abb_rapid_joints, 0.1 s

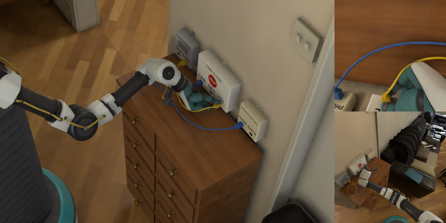R joints 30 30 73 -6 -71 -129, 553 -613 58, 55 -82 -15, -6 14 -99, 1, tips 14 35 124, 16 56 126, 6 46 62, -10 43 56, -22 42 51. Torso joints 334. Base. Camera -473 -1175 1511, 49 36 -79, 62 -79 2
MoveAbsJ [30.0,29.7,72.8,-6.0,-71.1,-129.2], vmax, fine, tool0;
g_MoveTo 1.0;
Set_thumb [14.0,34.6,124.5];
Set_index [16.3,55.7,126.4];
Set_middle [6.3,45.5,62.5];
Set_ring [-10.4,43.3,55.7];
Set_little [-22.2,42.3,50.6];
Set_torso [333.6];
Set_base [0.0,0.0,0.0];

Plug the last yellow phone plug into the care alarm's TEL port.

MoveAbsJ [30.1,29.6,72.7,-6.2,-71.1,-129.3], vmax, fine, tool0;
g_MoveTo 0.0;
Set_thumb [15.5,26.6,123.5];
Set_index [16.3,64.7,124.3];
Set_middle [6.3,43.9,67.0];
Set_ring [-10.4,42.3,59.3];
Set_little [-21.1,40.7,53.2];
Set_base [0.1,-0.1,0.0];
